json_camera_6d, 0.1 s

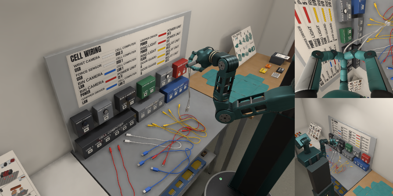R 215 -171 1078, -56 18 81, -3 97 -24, 0, tips 0 -7 138, 8 4 138, -7 4 137. Base. Camera 976, 1 -79 -61
{"arm": {"position": [0.215, -0.171, 1.078], "rotation": [0.830, 0.156, 0.535, -0.028, 0.970, -0.240], "gripper": 0.000, "thumb": [0.000, -0.007, 0.138], "index": [0.008, 0.004, 0.138], "middle": [-0.007, 0.004, 0.137]}, "base": [0.000, 0.000, 0.000]}

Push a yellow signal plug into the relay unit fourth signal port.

{"arm": {"position": [0.215, -0.171, 1.078], "rotation": [0.830, 0.156, 0.535, -0.028, 0.970, -0.240], "gripper": 0.005, "thumb": [0.000, 0.006, 0.126], "index": [-0.011, -0.006, 0.120], "middle": [0.011, -0.007, 0.121]}, "base": [0.000, 0.000, 0.000]}
